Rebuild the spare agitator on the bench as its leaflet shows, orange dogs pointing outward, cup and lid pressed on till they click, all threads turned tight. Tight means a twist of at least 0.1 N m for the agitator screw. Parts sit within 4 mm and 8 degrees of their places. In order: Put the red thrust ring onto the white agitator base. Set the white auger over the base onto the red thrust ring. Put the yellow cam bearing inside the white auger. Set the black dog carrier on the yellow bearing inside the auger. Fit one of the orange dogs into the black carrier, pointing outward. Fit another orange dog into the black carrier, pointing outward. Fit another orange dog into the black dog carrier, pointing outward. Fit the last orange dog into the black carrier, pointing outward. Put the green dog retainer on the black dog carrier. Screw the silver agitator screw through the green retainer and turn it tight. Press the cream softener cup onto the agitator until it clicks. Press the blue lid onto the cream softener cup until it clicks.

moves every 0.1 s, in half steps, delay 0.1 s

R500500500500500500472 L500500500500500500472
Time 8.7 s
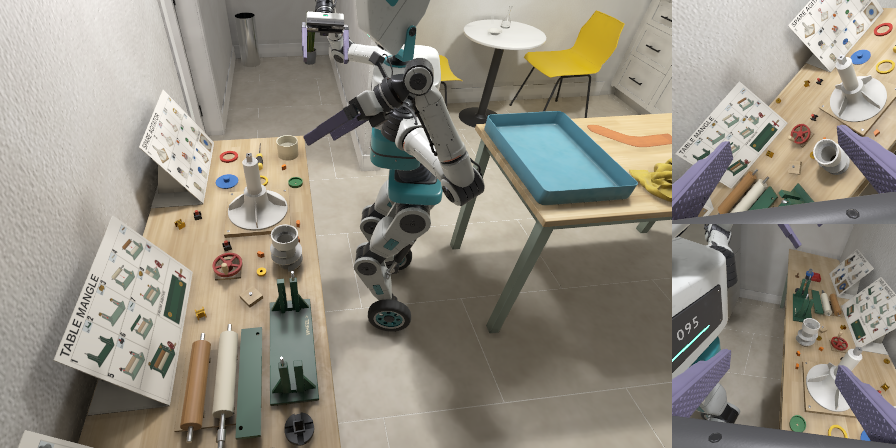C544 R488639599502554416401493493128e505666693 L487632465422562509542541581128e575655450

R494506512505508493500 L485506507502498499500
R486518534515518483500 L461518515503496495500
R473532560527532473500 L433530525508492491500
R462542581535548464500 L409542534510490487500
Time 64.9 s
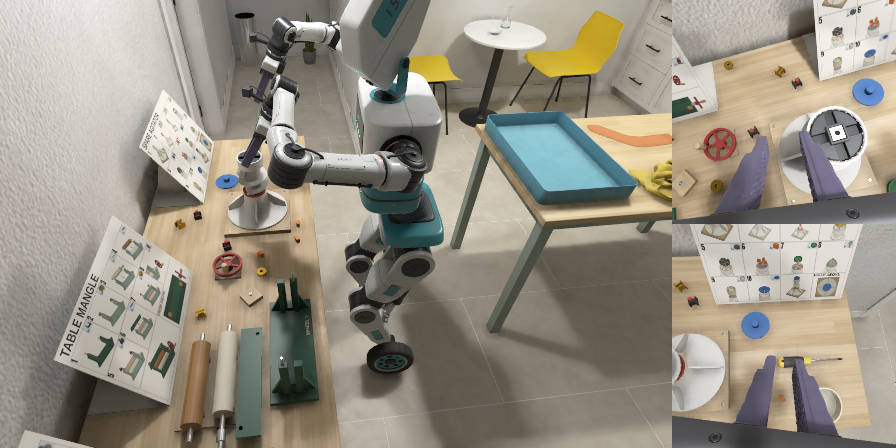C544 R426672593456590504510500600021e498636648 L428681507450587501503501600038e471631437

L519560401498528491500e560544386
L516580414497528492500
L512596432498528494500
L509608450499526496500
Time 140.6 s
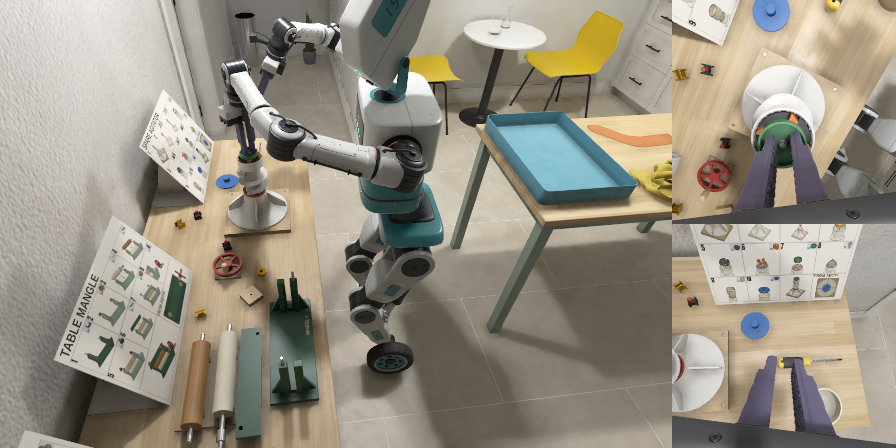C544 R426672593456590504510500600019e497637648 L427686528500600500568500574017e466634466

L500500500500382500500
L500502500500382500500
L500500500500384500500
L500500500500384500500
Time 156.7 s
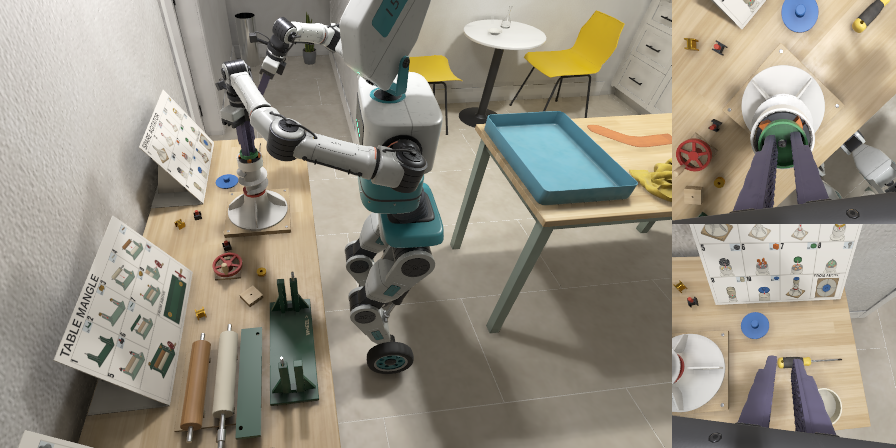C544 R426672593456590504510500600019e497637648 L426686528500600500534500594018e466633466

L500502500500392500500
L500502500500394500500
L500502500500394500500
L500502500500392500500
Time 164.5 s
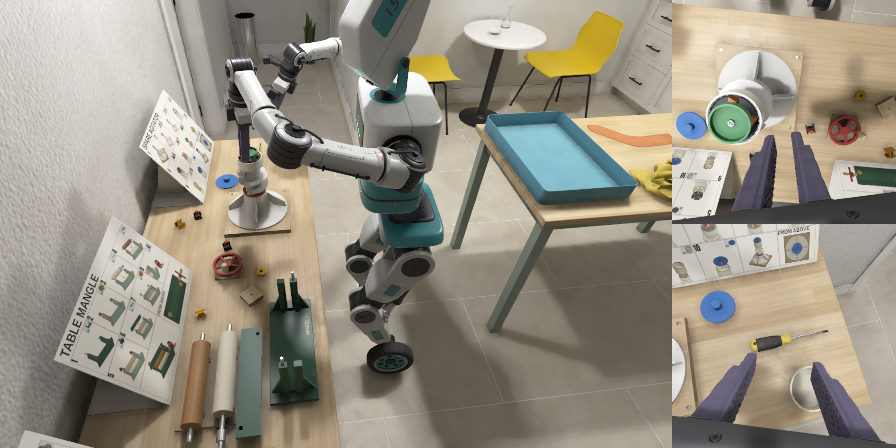C544 R435699610460591510527501596078e514649657 L428676507488599498544503410019e471625444

R530600558500518497500 L506494421513400513500
R527594550500514497500 L505494422516402513500
R520574535499510498500 L506496421518402514500e542492431
R511550520500506500500 L505494419520402515500
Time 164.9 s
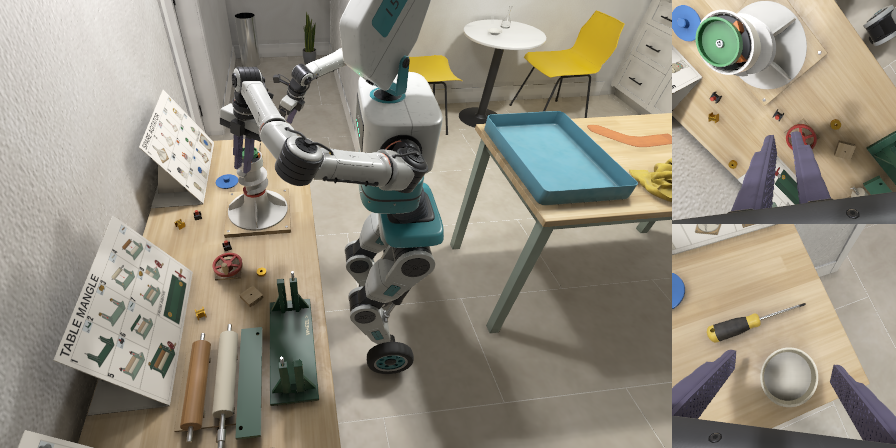C544 R442721623464592515540500592116e525654659 L429675490480598497592518466019e478624427

R505524509 L506494421522404515500
L505494422525404516500
L506494421525404516500
L506494421528406516500
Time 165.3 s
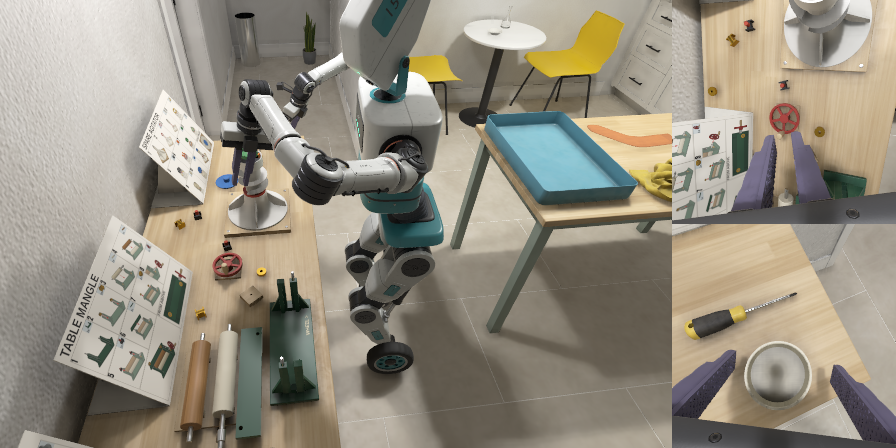C544 R444728626464592516542500591116e527654660 L430673470470595495582528549019e491625409

L506494421531406516500e556512448
L506494421531406516500
L506494427532410518500
L504496431532418518500
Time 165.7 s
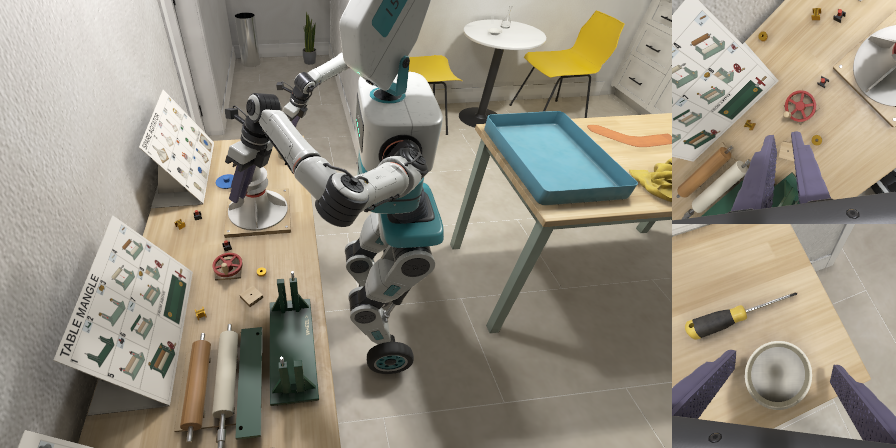C544 R444728626464592516542500591116e527654660 L432672452462592493525518595019e504629398

L503496446526438513500
L503496465518460506500
L502498483508480504500
hold
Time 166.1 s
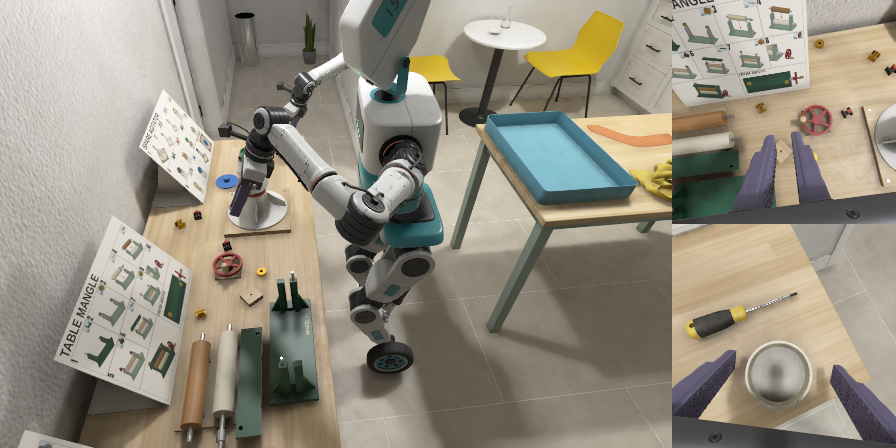C544 R444728626464592516542500591116e527654660 L432671442457590492483500599019e510632394

hold
hold
R501520494502502499500
R501540489
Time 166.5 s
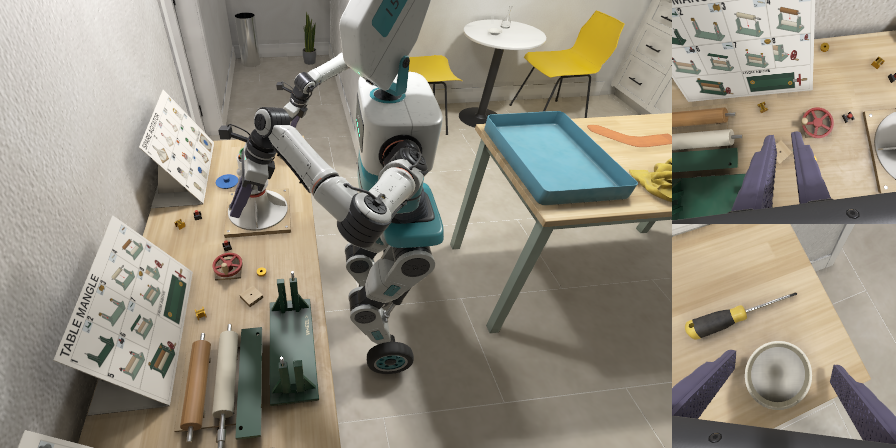C544 R444728626464592517543500590116e526654659 L433671442457590492482500598019e510632394

R501548494
R500548500
R500544500
R499534498
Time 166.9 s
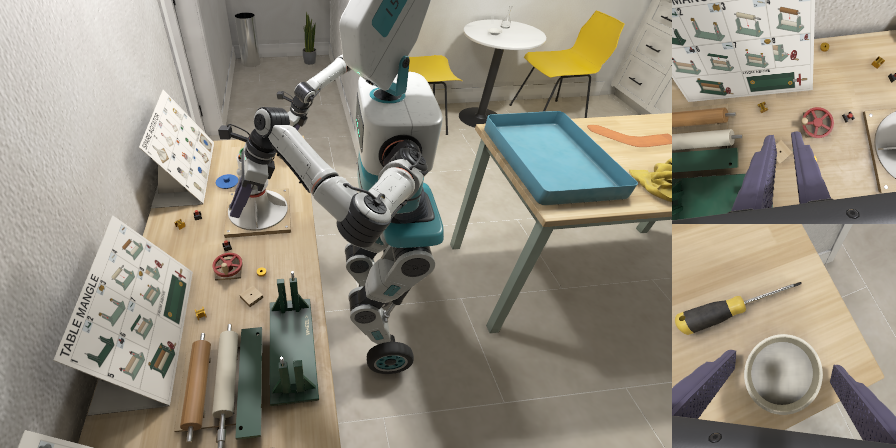C544 R444738625465592517543499590116e523655659 L433671442457590492482500598019e510632394

R500518500
R501506502
hold
hold
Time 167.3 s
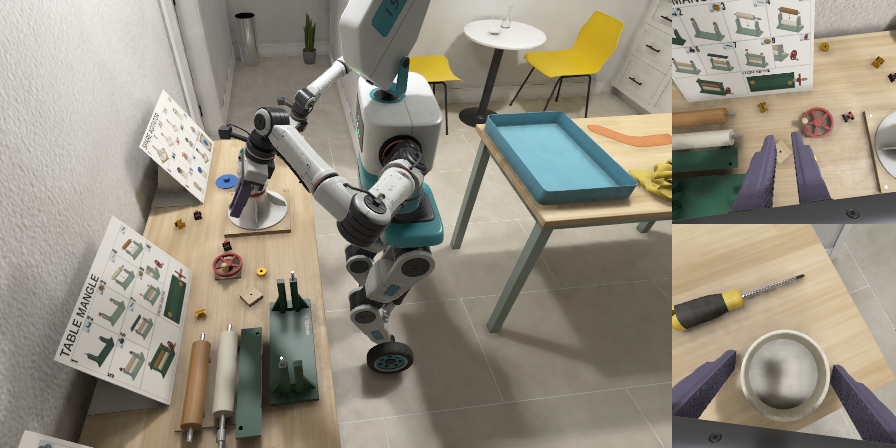C544 R444743624465592517543499590116e522656659 L433671442457590492482500598019e510632394

R500498500500500500460
R500498500500500500460
R500500500500500500460
R500500500500500500460
R500500500500500500460
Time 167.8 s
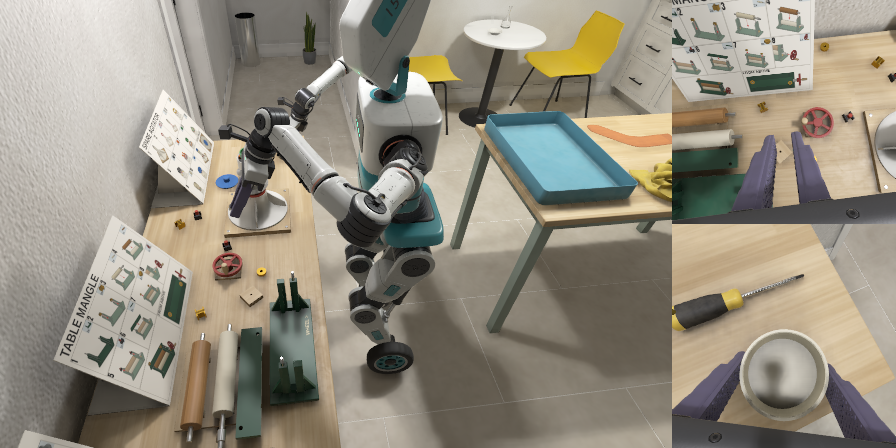C544 R444743625465592517543499590089e522656659 L433671442457590492482501598019e510632394

R500500500500500500490
R500500500500500500490
R500500500500500500490
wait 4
R498474491500496500500
R495446478499492498500
R491424456500486497500
R485410436500478497500
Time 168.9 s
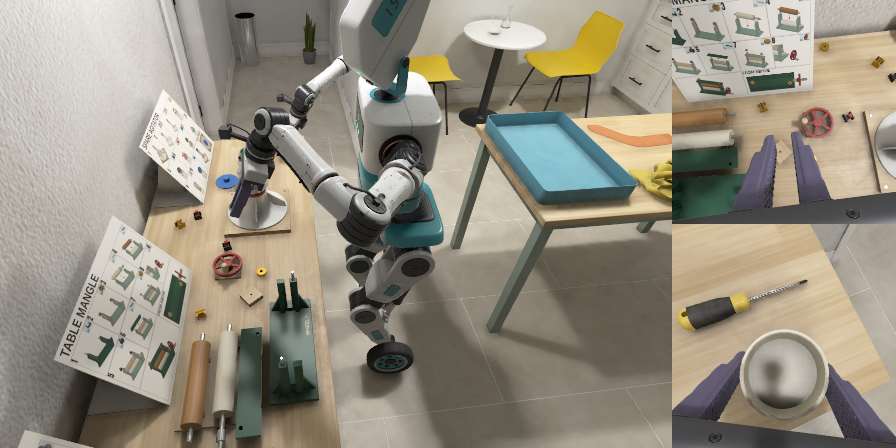C544 R444737622465592516541500591089e522655659 L433671442457590492482501598019e510632394

R483406424499472496500e457480491 Le498500501
R483408417498470497500
R481412415499468498500
R482416412499468498500
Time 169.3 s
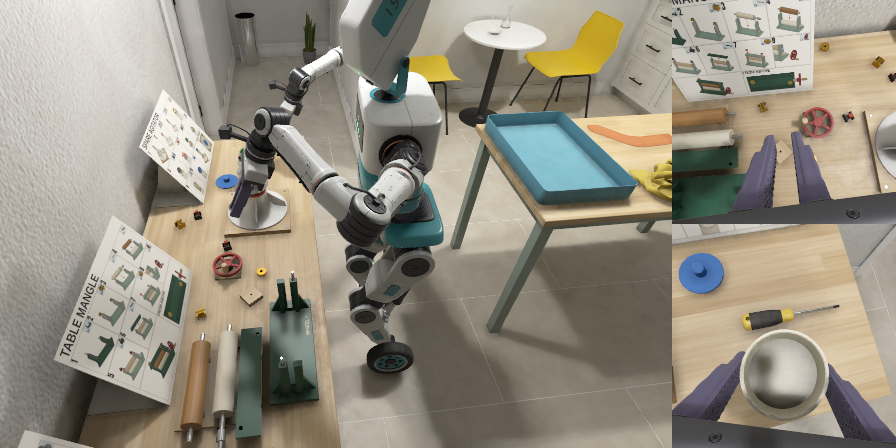C544 R440716606464593509522499598089e514652657 L433671442457590492482501598019e510632394

R480416411499468498500
R480416411500468500500e434460465
R479418409498468501500e438456460
R479420407498468501500e438458454
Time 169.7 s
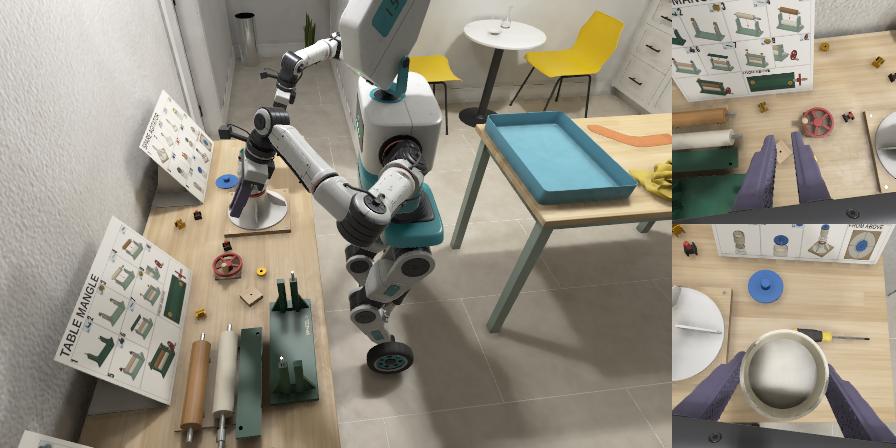C544 R436698587464593500497499600089e499644650 L433671442457590492482501598019e510632394

R480424404498468501500e439460449
R479428402500468503500e442460444
R479434402499468506500e448462441
R481444408499470506500e455468444
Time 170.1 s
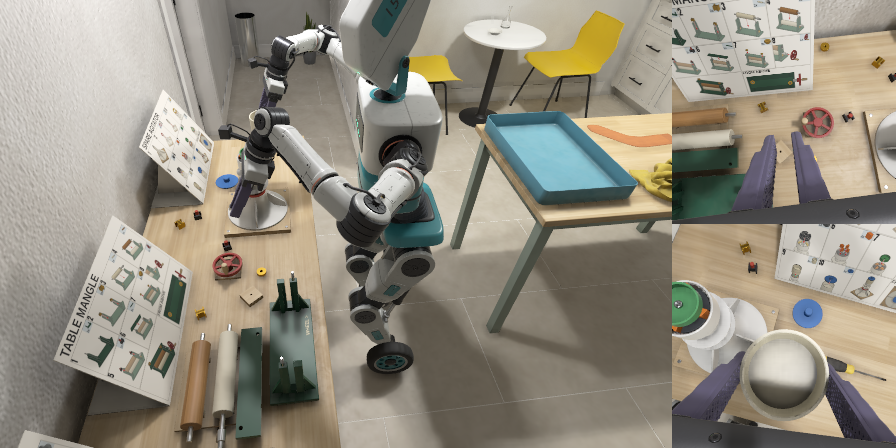C544 R431680565465593490472499596089e485635638 L433672442457590492482501598019e510632394

R484460428498478504500e468478456
R488478453497486502500
R493490478
R498496494
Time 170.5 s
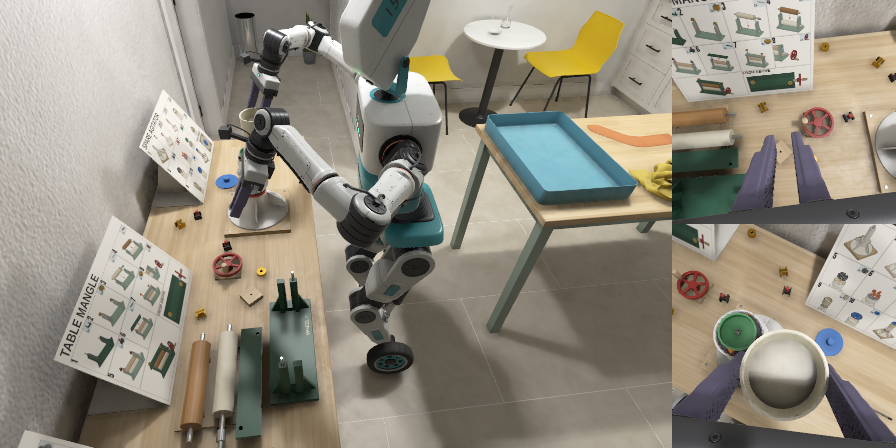C544 R428671549465592484456499590089e477629628 L433672442457590492482501598019e510632394

hold
hold
R497500477
R494500454
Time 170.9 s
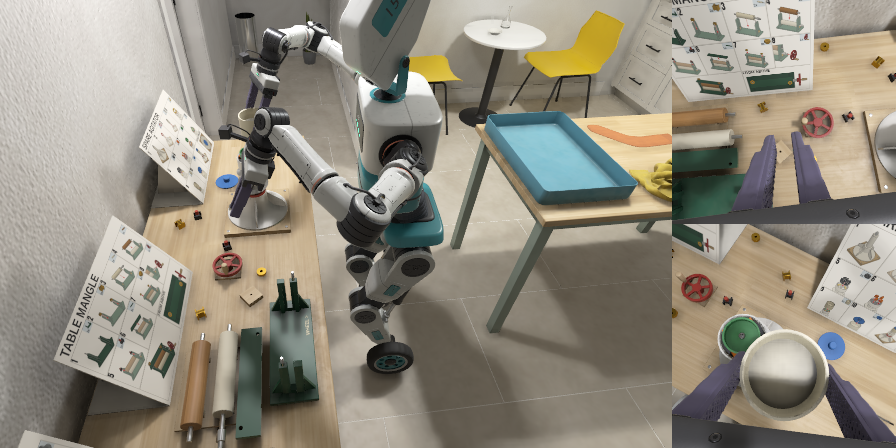C544 R428671548464592483456500590089e477629628 L433671442457590492482501598019e510632394

R492502438
R491502433
R492504435
R492510442
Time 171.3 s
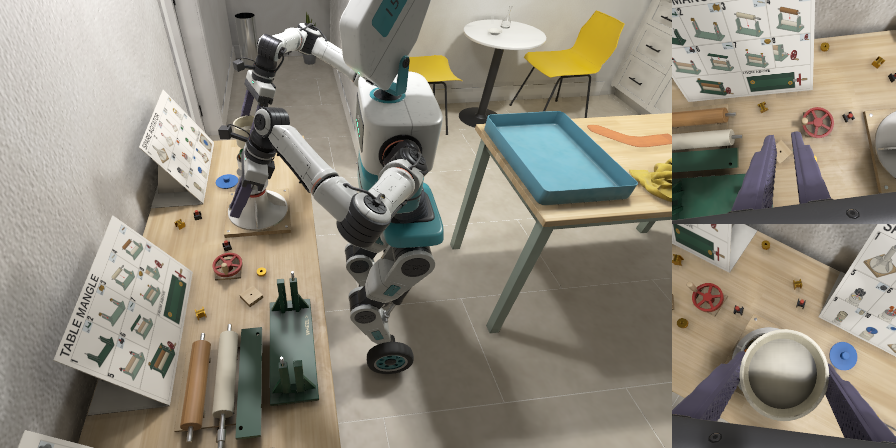C544 R426671534465592483456499590089e471627617 L433672442457590492482501598019e510632394

R494520464
R499528486
R500530497
R501526502
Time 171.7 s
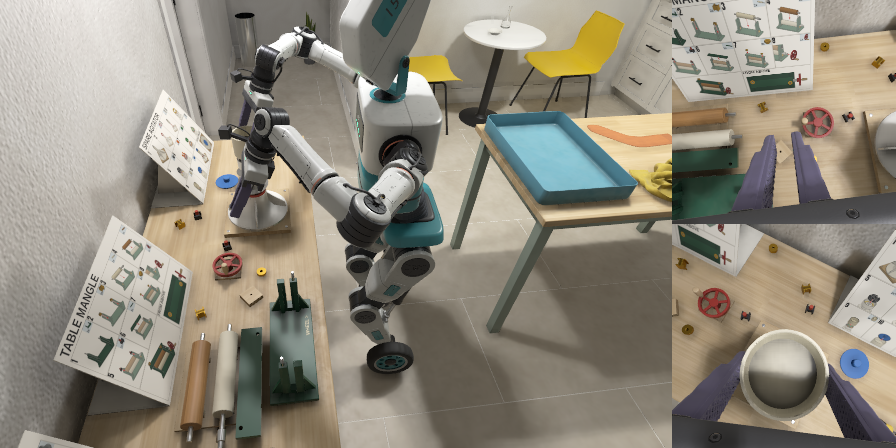C544 R425676527464592483456499590089e468628610 L433671442457590492482501598019e510632394

R500514500
hold
R500500500
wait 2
R500504500
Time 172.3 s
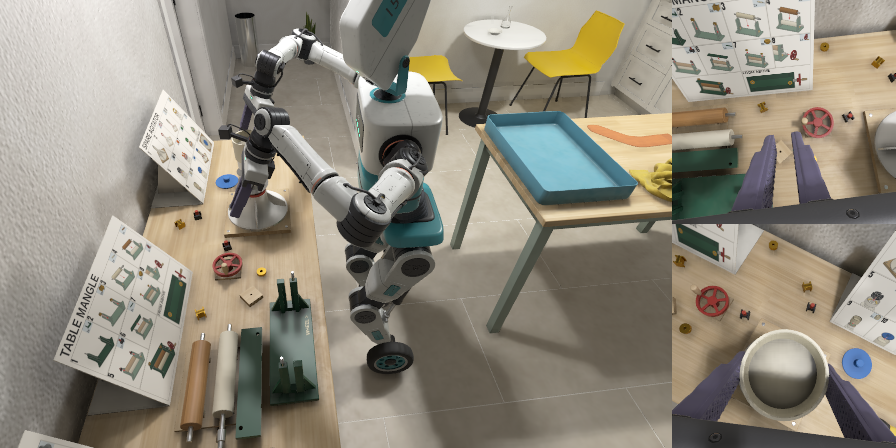C544 R425679527464592483456499590089e467630611 L433671442457590492482500598019e510632394

R500508500
R500512503
R501512502
R500510500
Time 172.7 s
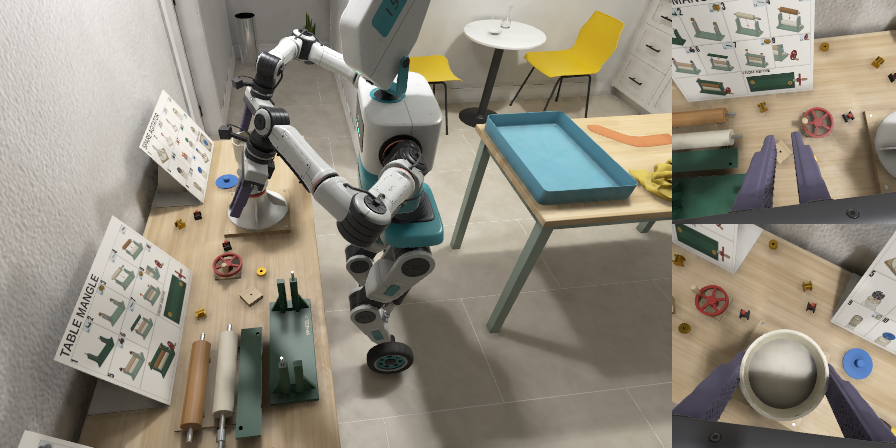C544 R425681528464592483456499590089e467630611 L433672442457590492482500598019e510632394

R500510500
hold
R500500500
hold
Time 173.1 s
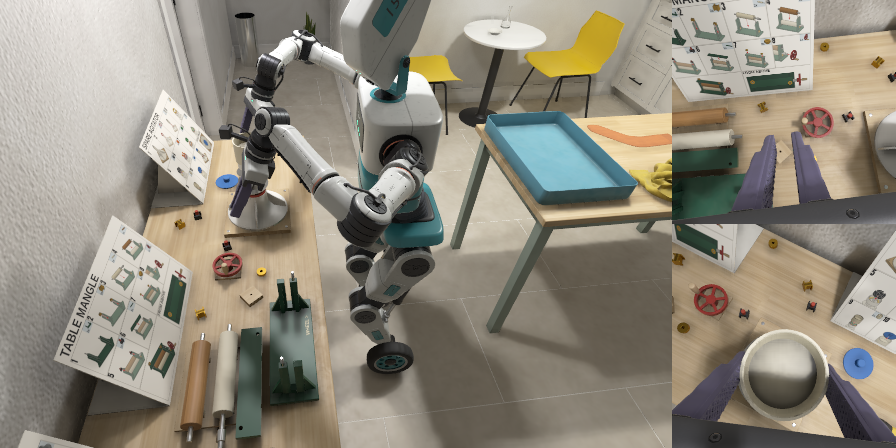C544 R425681528464592483456499590089e467631611 L433671442457590492482500598019e510632394

hold
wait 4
R500506500
R500510500
R500516500
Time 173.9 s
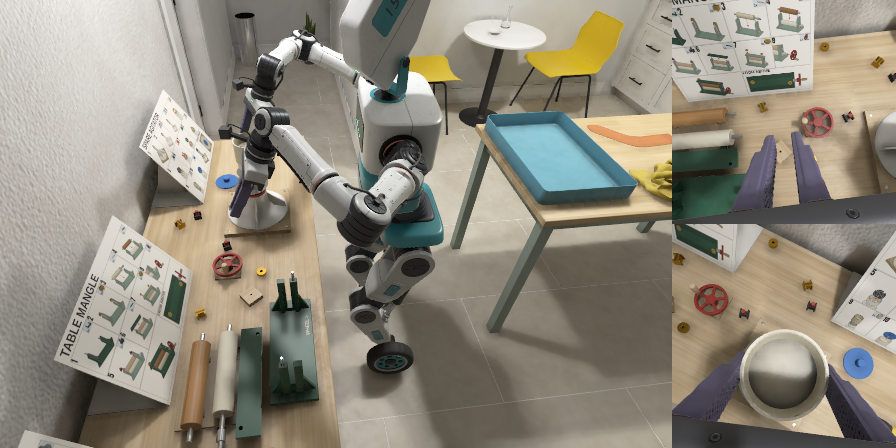C544 R425681528464592483456499590089e467631611 L433671442457590492482500598019e510632394

R500520500
R500524500
R498530501502500499500
R498534501
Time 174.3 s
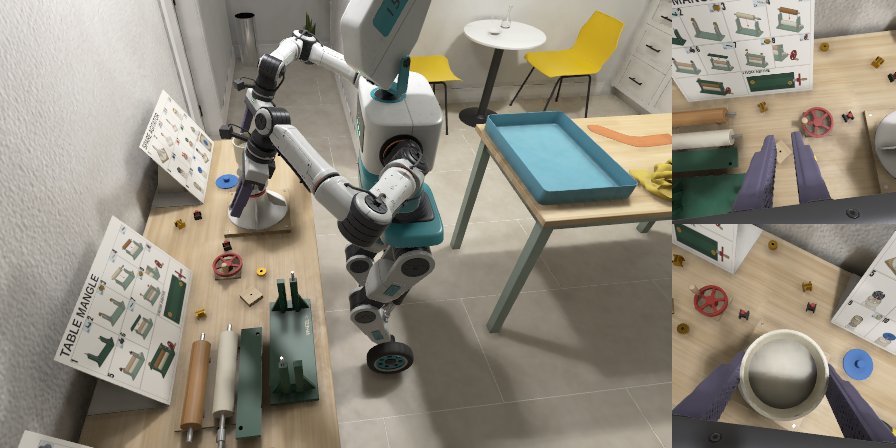C544 R425681527463591483456499590089e467631611 L433671442457590492482500598019e510632394

R498540501
R501542502
R501548502
R501552502
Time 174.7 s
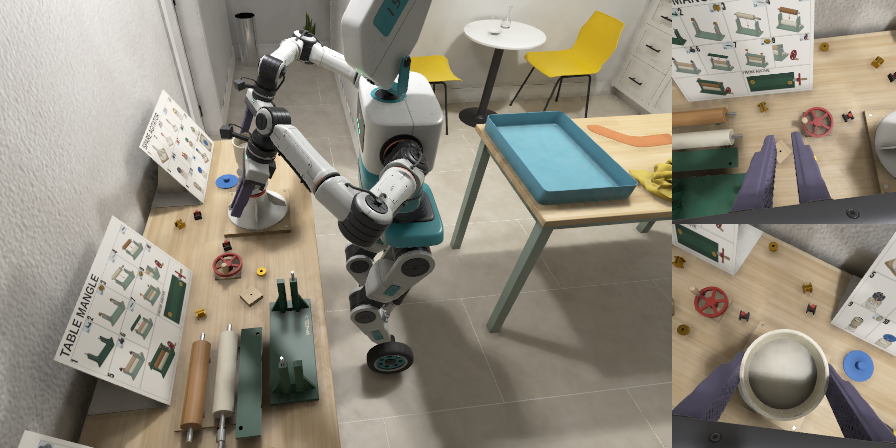C544 R425682527462591482456500590089e467632612 L433671442456590492482500598019e510632394

R496502501502500499500
R498502501503500495500
L497500500
hold
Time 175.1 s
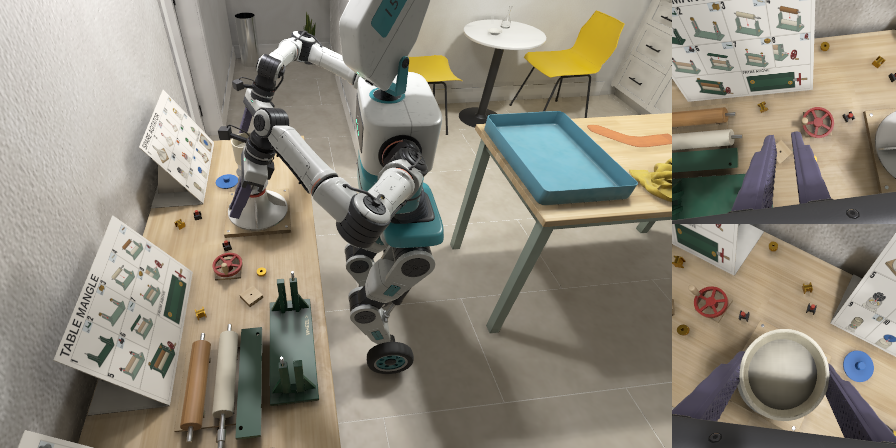C544 R424682527463591482455499590089e467632612 L432672442457590492482500598019e510633394

hold
hold
R504502502505500496500
hold
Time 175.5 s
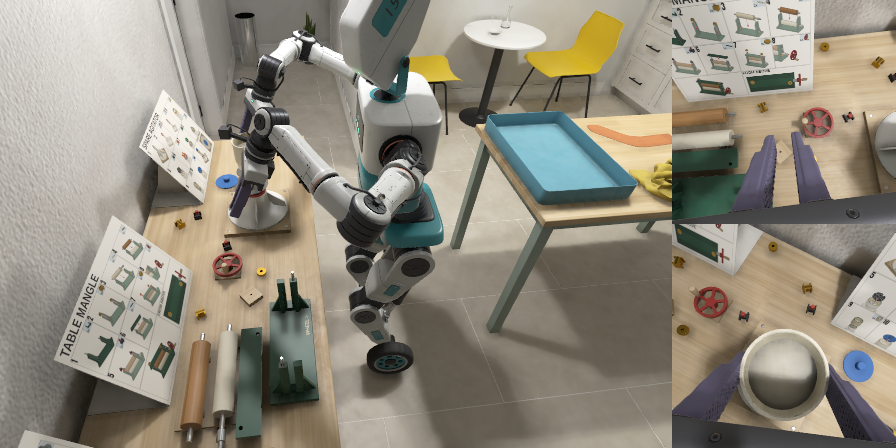C544 R424682527463591482456499590089e467631611 L433672442457590492482500598019e510632394

R504502502
R502500503502500496500
hold
hold
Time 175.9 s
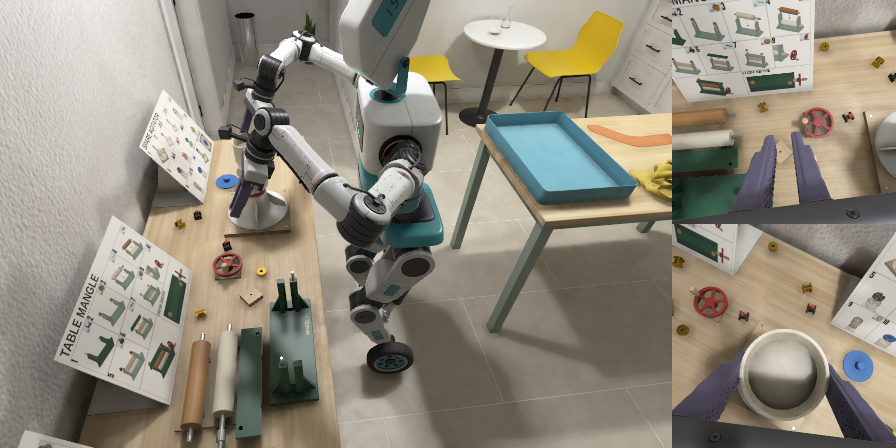C544 R424682527463591482456499590089e467631612 L432672442457590492482501598019e510632394

hold
R504500502503500498519
hold
hold
hold
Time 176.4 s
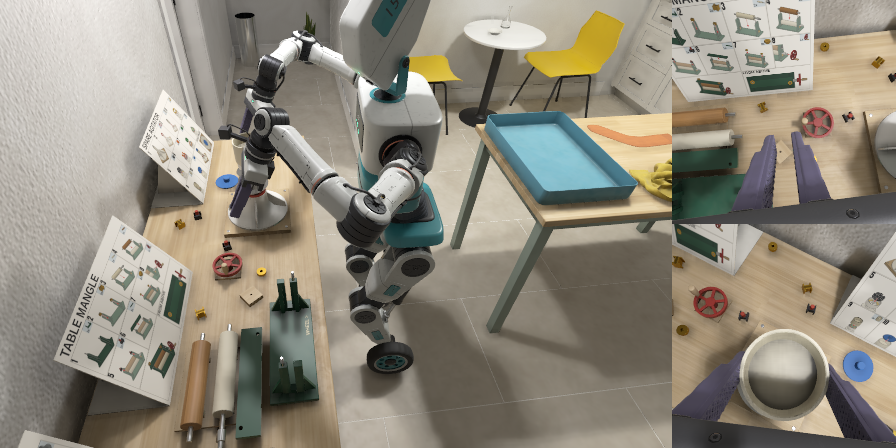C544 R425682527463591482456499590090e467632612 L433672442457590492482500598019e510632394

hold
hold
R500490500
R499472498
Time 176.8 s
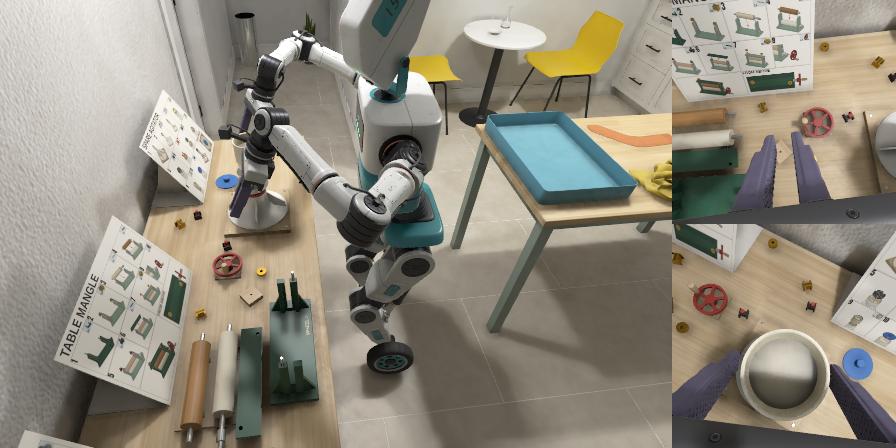C544 R425682528464592483456499590108e467631611 L433672442457590492482500598019e510632394

R499452498
R499440498
R499444498
R499458498
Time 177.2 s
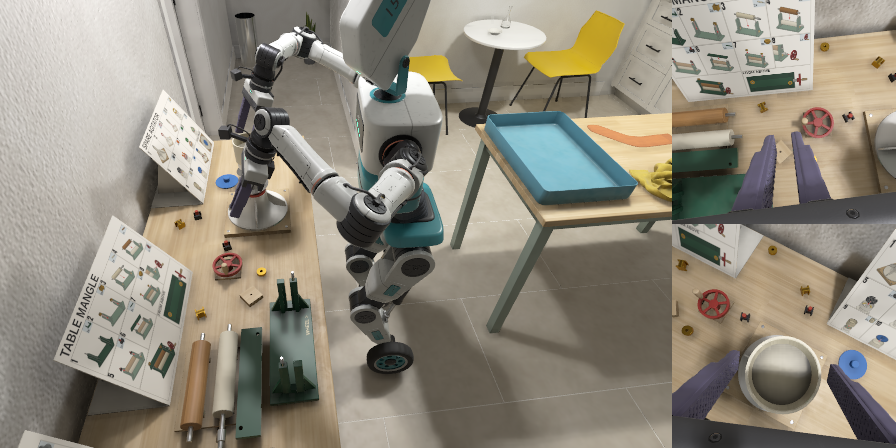C544 R425671527464592483456499590108e468626609 L433672442457590492482501598019e510632394

R498474501
hold
R500498500
hold
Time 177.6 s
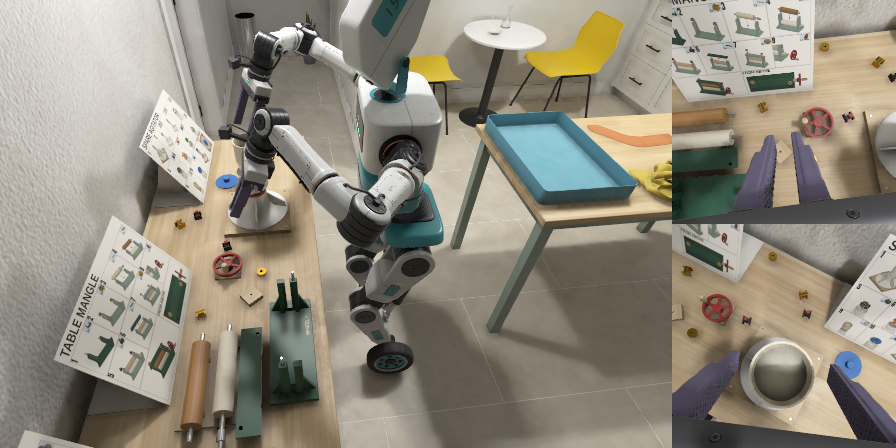C544 R425666527464592483456499590108e468624608 L433672442457590492482501598019e510632394

hold
R482500522500502500460
R460500550500506500460
R439502574500510500460
R426502590498512501460
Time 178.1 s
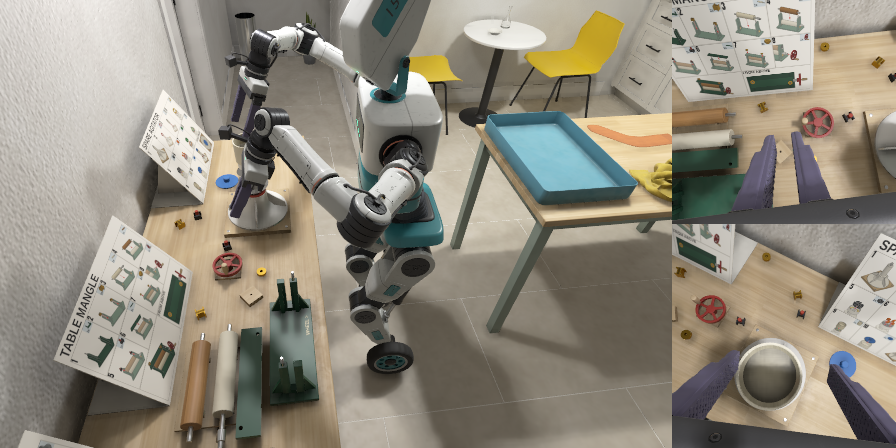C544 R419666534463592485458499591091e469626613 L433672442457590492482500598019e510632394

R422508598498514501470
R423518597500514503500
R434550581500516503500
R445582566501516504500e506536531
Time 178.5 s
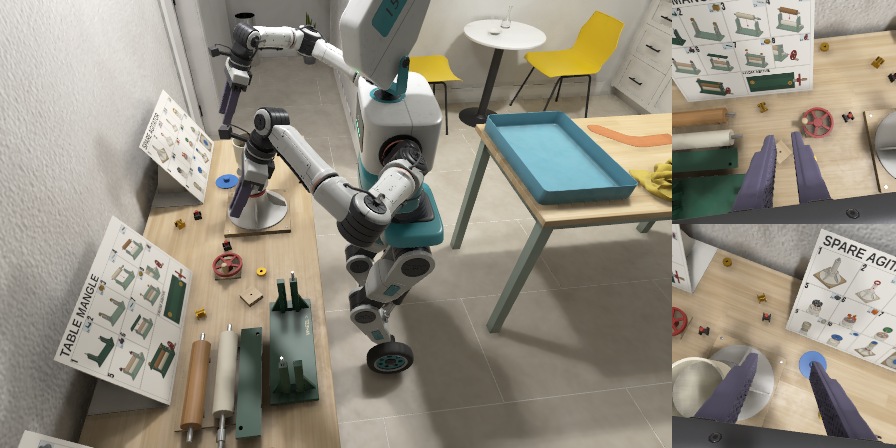C544 R404668553462591487467499594053e471630620 L433672442457590492482500598019e510632394

R457604552501516504500e508540529
R470612539498516504500
R477618529500514503500
R479620525500514503500
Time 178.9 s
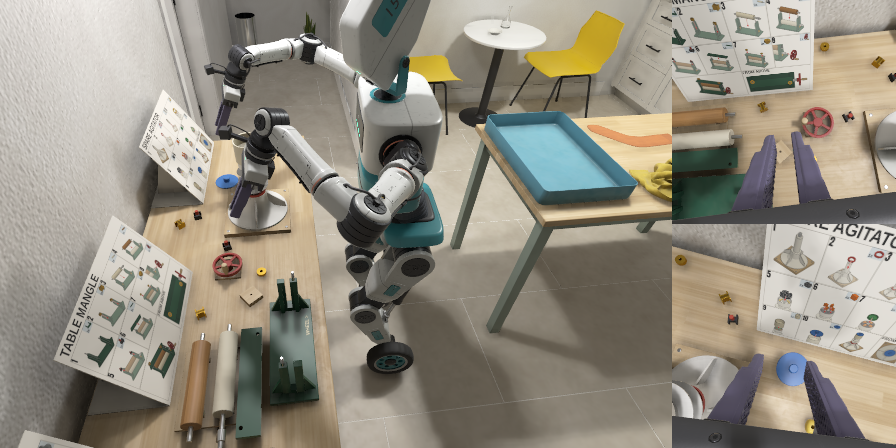C544 R393693566458590492480499598050e472643626 L433672442457590492482500598019e510632394

R482622522498512504500
R485620522498512504500
R486616518498512504500
R487608516500510503500
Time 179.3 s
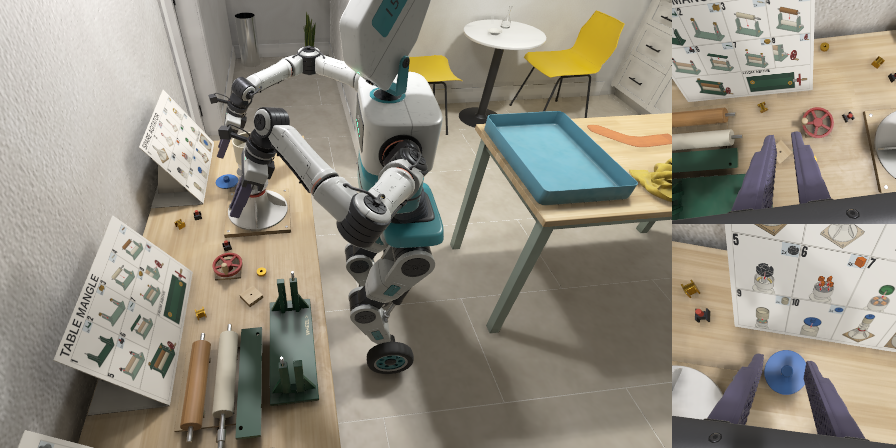C544 R390716571456590495488500599050e472652627 L433672442457590492482500598019e510632394

R492582512500506503500
R497554505e500520497
R498526504e496502495
R500506500500502500500e499498498
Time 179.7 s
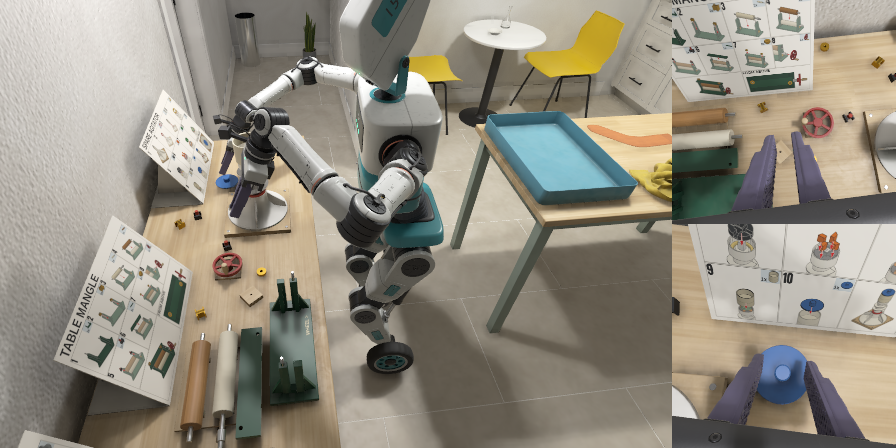C544 R388735573454589497493500600050e472660626 L432672442457590492482501598019e510632394

hold
hold
R500520500
R497540500
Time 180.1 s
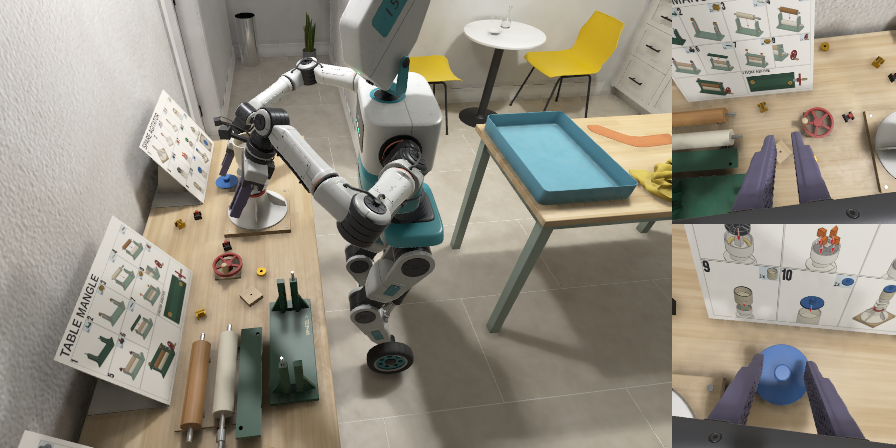C544 R388736573454589497494500600050e472660626 L433672442457590492482500598019e510632394

R497542500
R499534498
R500528500
R501524502498500501500
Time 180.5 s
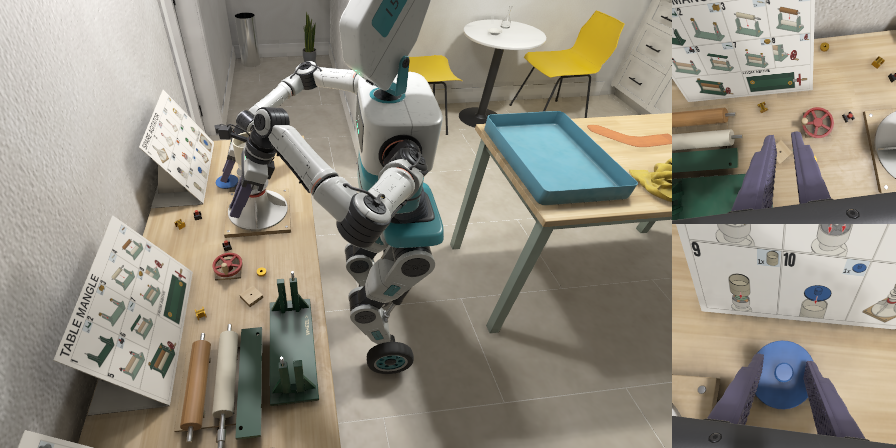C544 R387744573454589497494500600050e471664624 L433672442457590492482501598019e510632394

R501514502
R500504500
hold
hold
R500500500500500500460
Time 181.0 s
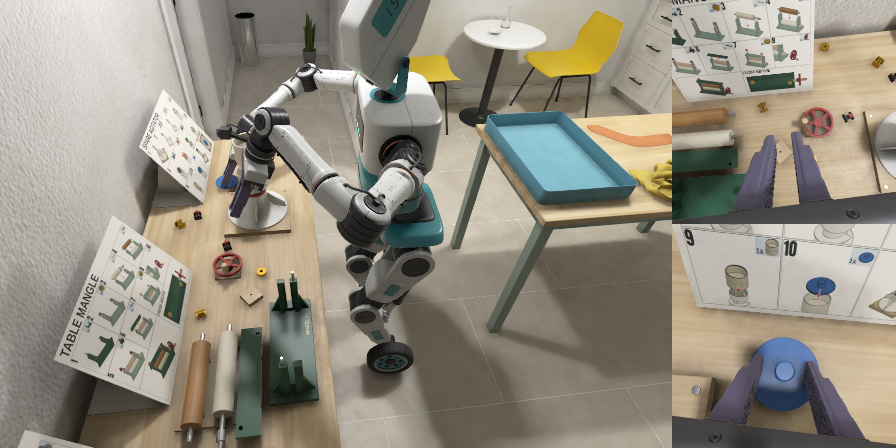C544 R387748573454589497494500600050e471665624 L433672442457590492482501598019e510632394

R500500500500500500460
R500500500500500500460
hold
R500500500500500500462
hold
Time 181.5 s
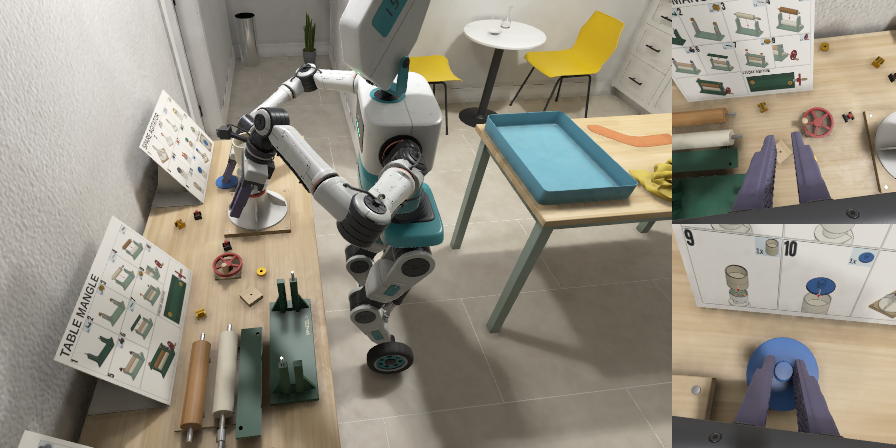C544 R387747573454589497494500600023e471665624 L433672442457590492482501598019e510632394

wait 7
R502472499500498500500
R502440496500496500500
R505408493502494499500
R508390488502492499500
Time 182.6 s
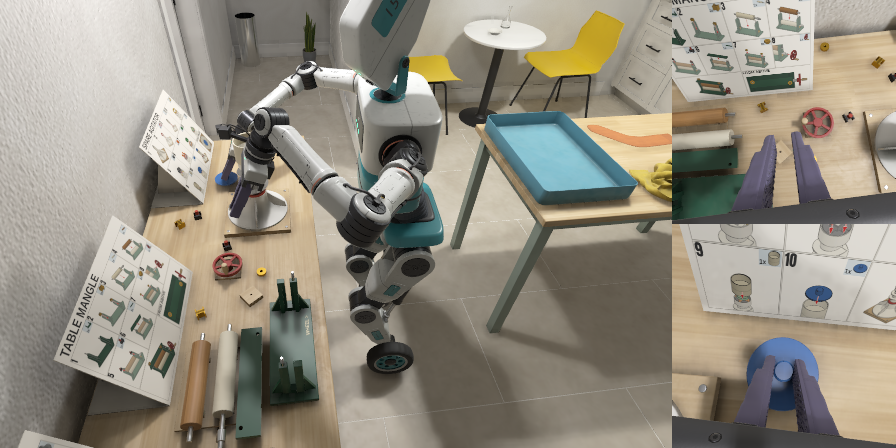C544 R387741573453588496493500600022e472663626 L432672442457590492482501598019e510632394

R510380487500490497500e504442512
R512378486499488498500e505442509 Le498498501
R512378486499488498500
R512380483502488499500
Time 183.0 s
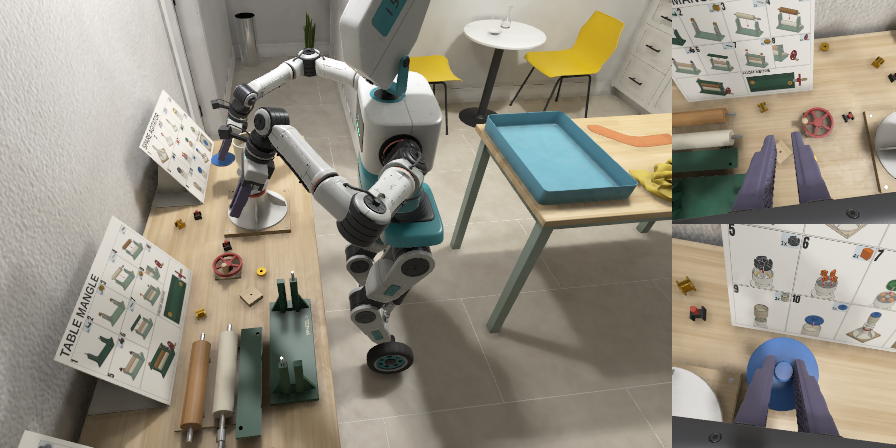C544 R390715570454589493485500599022e473651628 L433672442457590492482501598019e510632394

R515382478502486499500
R522384473500486500500
R531390462499486498500
R541398449499484498500
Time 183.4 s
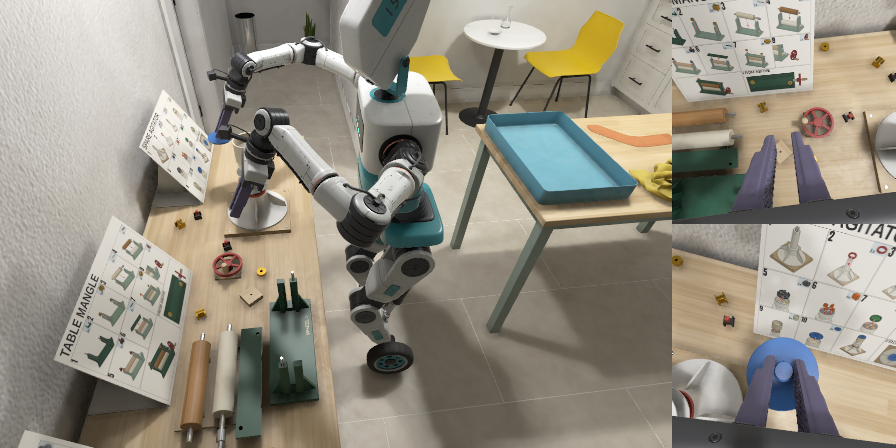C544 R394686564456589488474500596022e474638627 L433672442457590492482501598019e510632394

R554414436500482500500e499454480
R564432426500484500500
R569452420500486500500
R567470421500486500500
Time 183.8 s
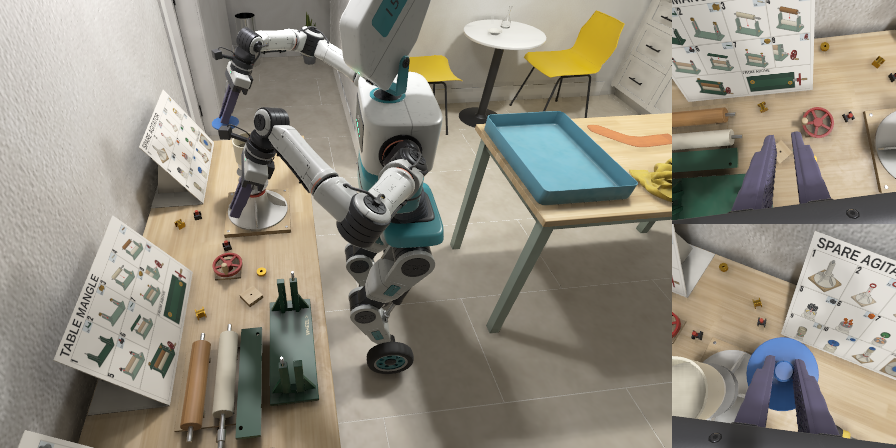C544 R407668550458589482462500592022e473630622 L433672442457590492482501598019e510632394

R553486438498490501500
R535494460497494500500
R516500482499496498500
hold
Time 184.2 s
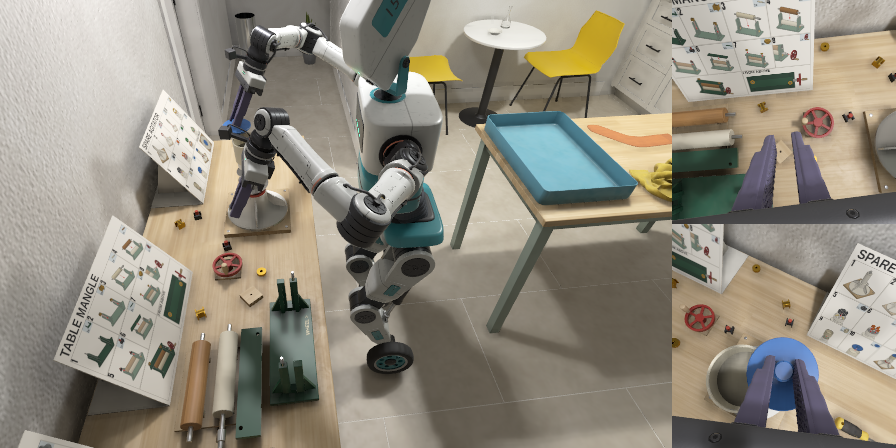C544 R417665538458589479456500590022e472628619 L433672442457590492482501598019e510632394

R500500500
R500500500
R502500499
R512500486
R522500470
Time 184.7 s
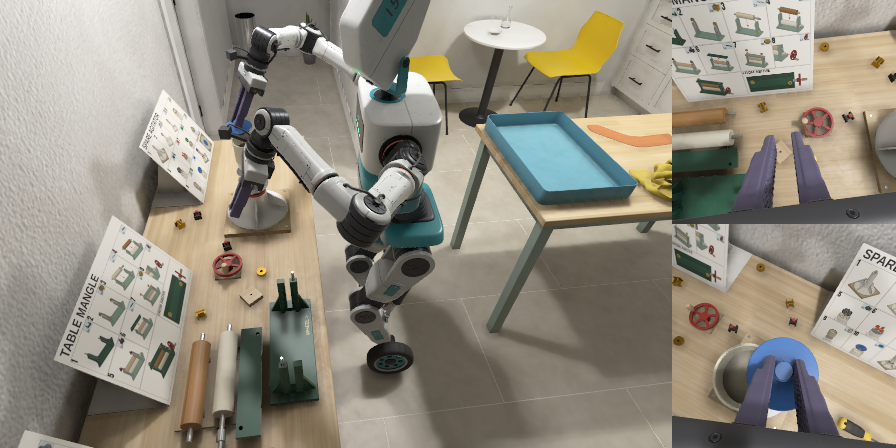C544 R418665537459589479455501590022e471627618 L433672442457590492482501598019e510632394

R530502461
R532504460498500501500
R522512473
R512518486
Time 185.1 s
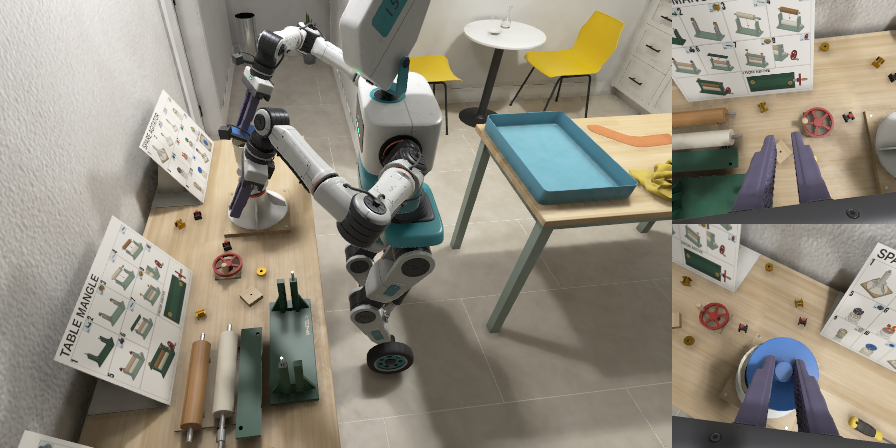C544 R424666529458588479455500590022e470626614 L433672442457590492482500598019e510632394

R505514493
R502504499
hold
hold
hold
